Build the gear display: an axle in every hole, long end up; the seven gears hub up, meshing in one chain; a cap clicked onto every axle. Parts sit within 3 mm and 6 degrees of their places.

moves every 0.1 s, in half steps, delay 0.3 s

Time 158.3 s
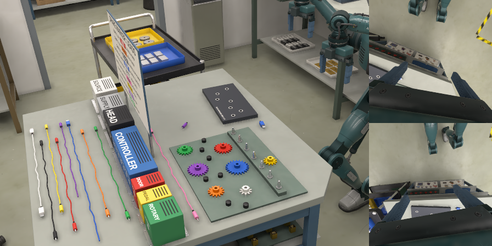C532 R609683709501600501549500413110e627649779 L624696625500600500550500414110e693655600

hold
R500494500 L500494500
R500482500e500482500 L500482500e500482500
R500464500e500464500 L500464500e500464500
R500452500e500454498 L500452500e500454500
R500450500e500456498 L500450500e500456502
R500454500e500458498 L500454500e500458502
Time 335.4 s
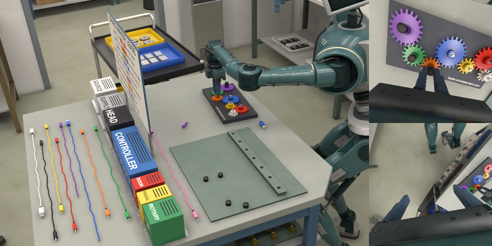C532 R595665747501600500461500408110e661632775 L515738688500600500532500405017e544687619

hold
L500508500
L500514500
L500518500
L500524500
hold
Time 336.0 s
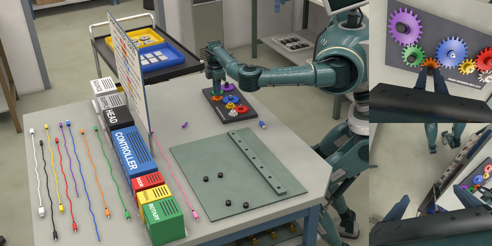C532 R595665747501600500461500408110e661632775 L515739688500600500532500405017e544687619

hold
hold
L500512500
L500506500
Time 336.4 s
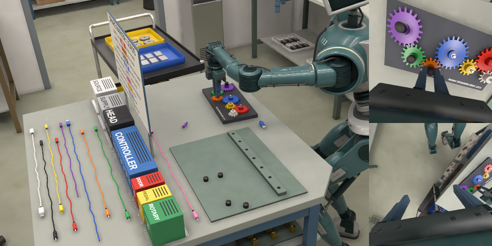C532 R595665747501600500461500408110e661632775 L515739688499600500532501405018e544688619

L500500500
L500494500
hold
hold
L500498500
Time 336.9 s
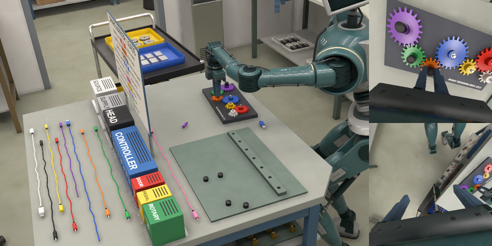C532 R595666747501600500461500408110e661632775 L515739688500600500532500405017e544688619

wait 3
L500504500
L500506500500500500510
hold
hold
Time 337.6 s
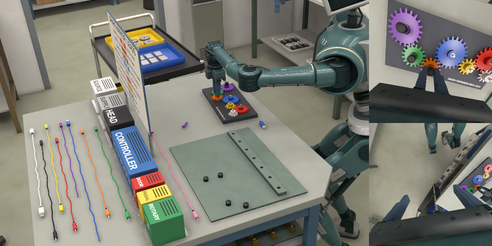C532 R595665747501600500461500408110e661632775 L515738688500600500532500405017e544688619

hold
hold
hold
hold
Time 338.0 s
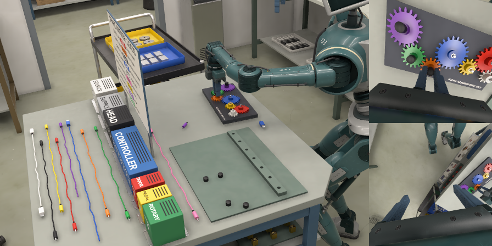C532 R595665747501600500461500408110e661632775 L515739688500600500532500405017e544688619

hold
L500482498500500500505
L499464494
L499460471
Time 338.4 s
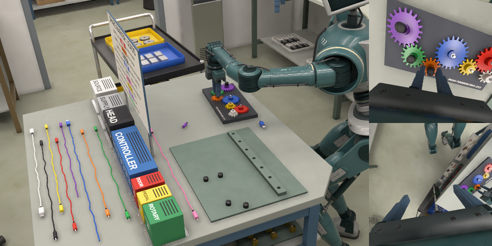C532 R595665747501600500461500408110e661632775 L515739688500600500532500405027e544688619

L498470442
L495480419e502490424
L497490404e507494413
L497498396e515496405
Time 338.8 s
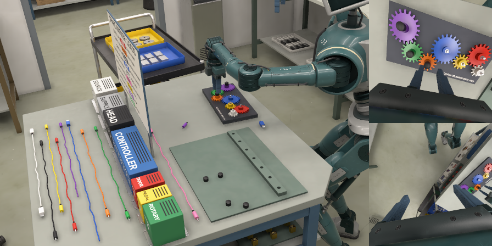C532 R595666748501600500461500408110e661632775 L515732684500600500532500405032e543686617

L495500394
L495500394
L496500392
L496500392
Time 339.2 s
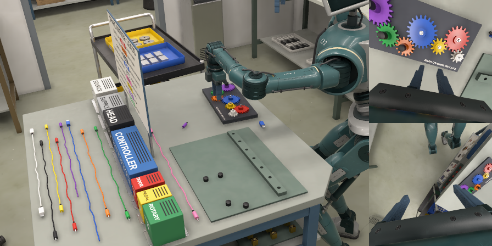C532 R595666747501600500461500408110e661632775 L514731663500600500532501405032e545684598

L496500392
L495502394e542496430
L493502393
L494500391
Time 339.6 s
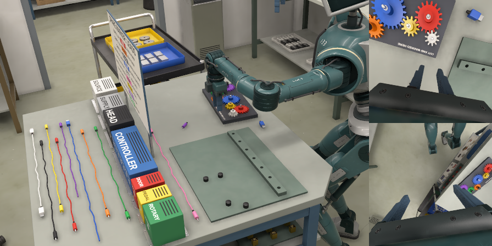C532 R595665747501600500461500408110e661632775 L513730639500600501532501405032e552685579

L496500392
L495498394
L493500393
L494502391
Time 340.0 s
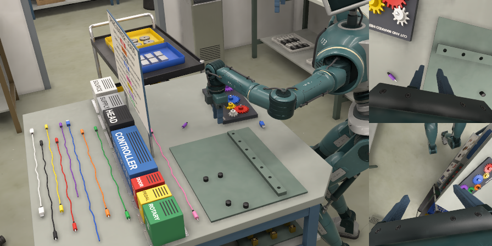C532 R595666747501600500461500408110e661632775 L512731616500600501532500405032e562685564

L494500391
L495500394
L495500394
L496502392
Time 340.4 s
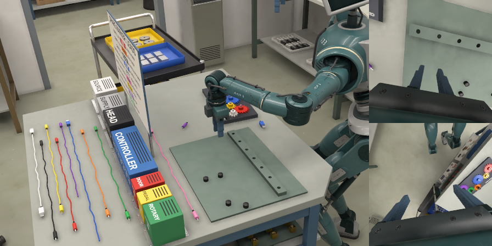C532 R595665747501600500461500408110e661632775 L511731592500600500532500405032e572686553

L495504394
L494514406
L496522425498500501500
L498530448
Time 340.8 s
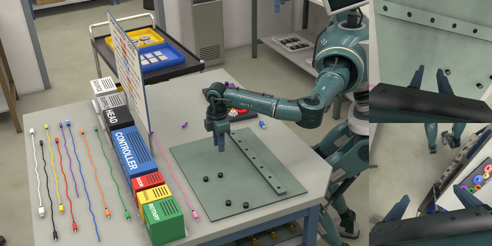C532 R595665747501600500461500408110e661632775 L511731569501600501532501405032e580685548

L497532468
L499526485
L501516496
L500508500
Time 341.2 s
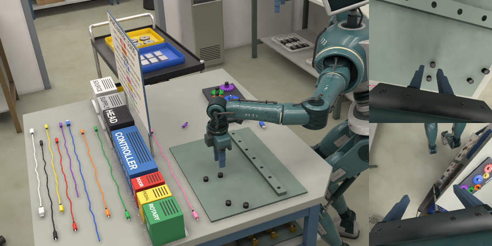C532 R595665747501600500461500408110e661632775 L510736554500600500531500405032e584686546

hold
L500500502
hold
hold
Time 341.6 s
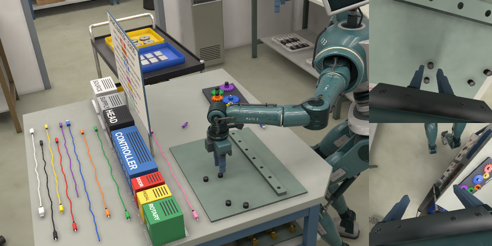C532 R595665747501600500461500408110e661632775 L510739553500600500532500405032e584686546

hold
L500512500
L500526500
L500532500
L500530500
L500522500
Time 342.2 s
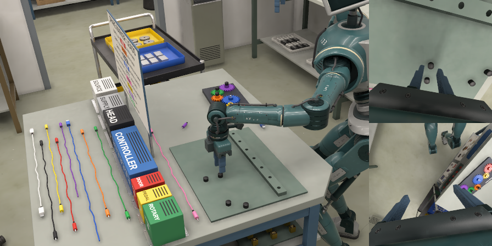C532 R595665747501600500461500408110e661632775 L510740553500600500532500405032e584686546

L500514500
hold
hold
L500500500500500500468
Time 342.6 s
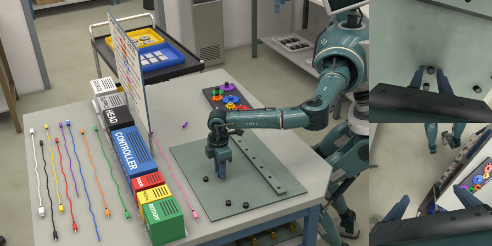C532 R595665747501600500461500408110e661632775 L510746553500600500532500405032e584686546

hold
hold
hold
hold
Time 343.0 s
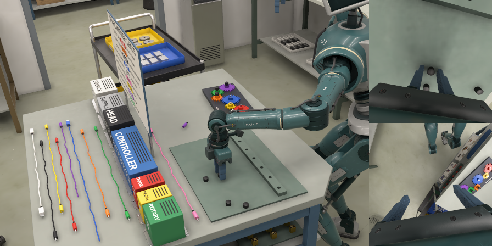C532 R595665747501600500461500408110e661632775 L510747553500600500532500405030e584687546

hold
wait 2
L500480500
L500460502
L502444511
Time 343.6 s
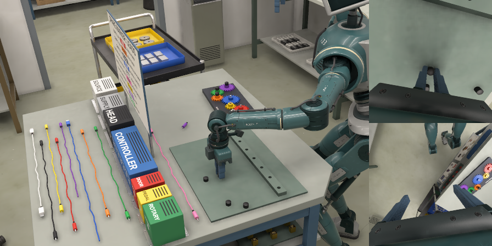C532 R595665747501600500461500408110e661632775 L510747553500600500532500405017e584687546

L504436526
L508440551
L512452577
L516472595
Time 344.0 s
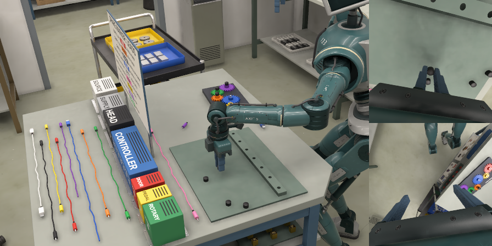C532 R595665747501600500461500408110e661632775 L510738555500600500532500405017e584686546

L518490603
L517498605
Re498500500 L517500605e471494518
L517500607
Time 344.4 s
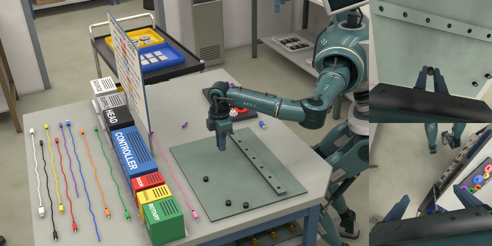C532 R595665747501600500461500408110e661632775 L513729572499600499532499405017e583685547

L517498607
L517502605502500499500
L517502605
L517500607
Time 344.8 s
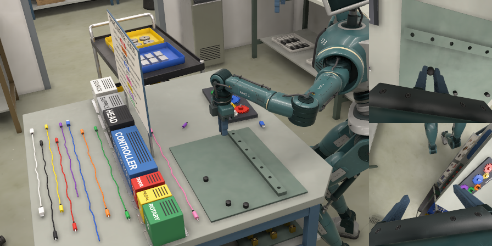C532 R595665747501600500461500408110e661632775 L516729595500600499532499405017e576685550

L517500605
L517500605e451496558
L517500605e452492562
L517500607
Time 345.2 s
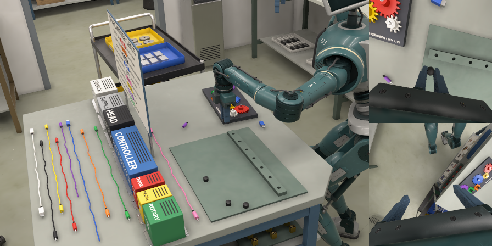C532 R595665747501600500461500408110e661632775 L520729619500600500532500405017e566685559

L517500607
L516500605
L516500605
L517500605e465496590
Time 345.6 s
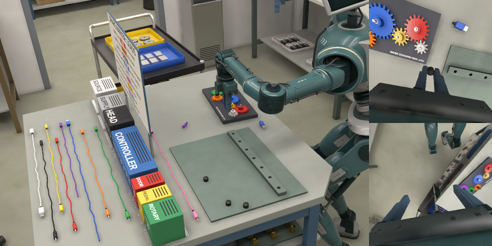C532 R595666747501600500461500408110e661632775 L523729642500600500532500405017e555684572

Re502494500 L517500605e472492590
L514506594e480496580
L512510579e487504569
L510516558e493506552
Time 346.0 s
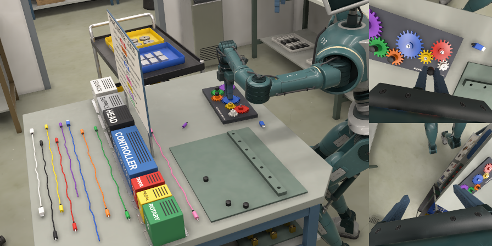C532 R595665747501600500461500408110e661631775 L527729665500600500532500405017e547684591

L507520539
L503516521
L500512508
L500508502
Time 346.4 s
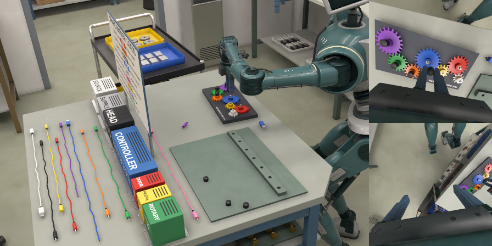C532 R595666748501600500461500408110e661631775 L529732680500600500532500405017e544684607

hold
hold
hold
hold
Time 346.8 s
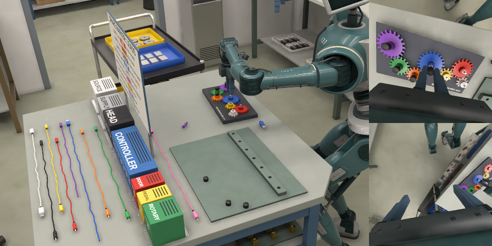C532 R595665747501600500461500408110e661631775 L530734682500600500532500405017e544686609

L500504498
L500510498
L500514500
L500516500
L500516500
L500516500
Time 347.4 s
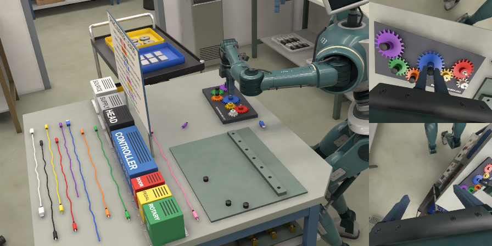C532 R595665747501600500461500408110e661631775 L530735682500600500532500405017e544686609

hold
hold
hold
hold
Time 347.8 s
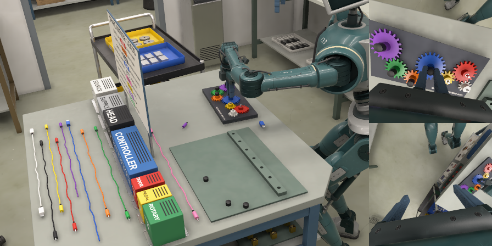C532 R595665747501600500461500408110e661631775 L530738682500600500532500405017e544688609

L500508500
L500514500
L500518500
L500524500
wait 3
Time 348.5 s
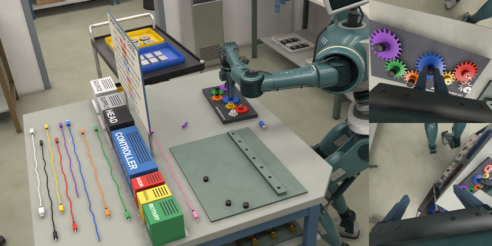C532 R595665747501600500461500408110e661631775 L530739682499600501532501405017e544688609

L500512500
L500506500
L500500500
L500494500
hold
L500494500
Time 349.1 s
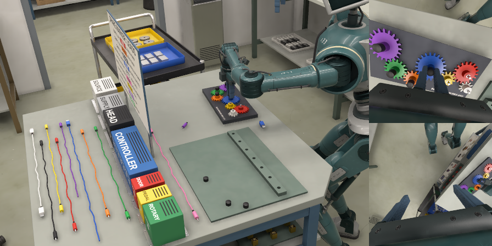C532 R595666747501600500461500408110e661631775 L530739682499600500532501405017e544689609

hold
hold
hold
L500504500
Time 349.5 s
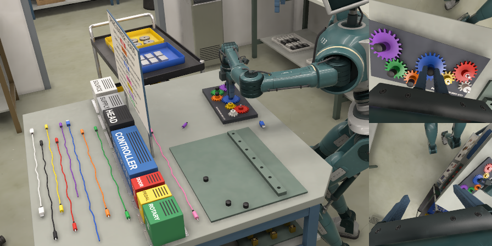C532 R595665747501600500461500408110e661631775 L530739682500600500532500405017e544688609

L500506500500500500510
hold
L500502500
hold
hold
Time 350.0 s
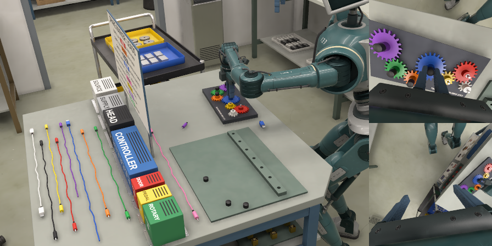C532 R595665747501600500461500408110e661631775 L530739682500600500532500405022e544688609

hold
L500482498500500500505
L499464494
L493458471
Re500500498 L487466445e506480452
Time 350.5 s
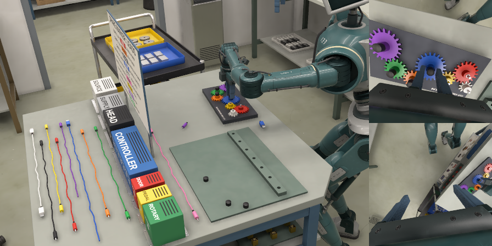C532 R595665747501600500461500408110e661631775 L530739682500600500532500405028e544689609

L480480421e511488431
L476490406e518494418
L473496399
L474500395
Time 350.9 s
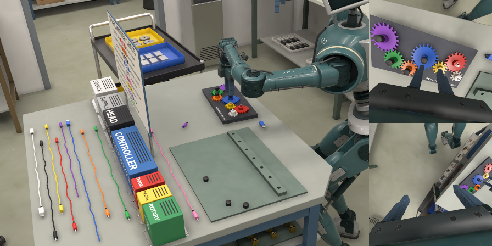C532 R595666747501600500461500408110e661631775 L528731674499600500532501405032e544685603

L474500395
L472500394
L472500394
L472500394
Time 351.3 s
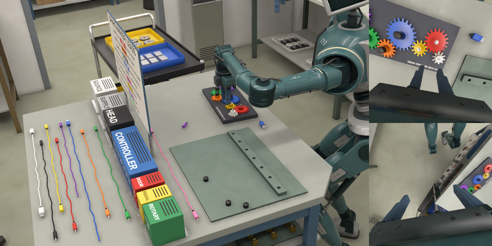C532 R595665747501600500461500408110e661631775 L522730651500600501532501405032e549685585

L472500394e545496441
L472502394e543494449
L472500394
L472500394
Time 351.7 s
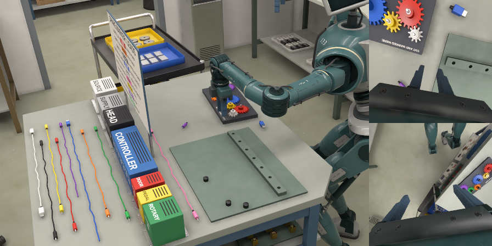C532 R595665747501600500461500408110e661631775 L516730628500600501532501405032e558686569

L474500395
L475500393
L472500394
L472500394
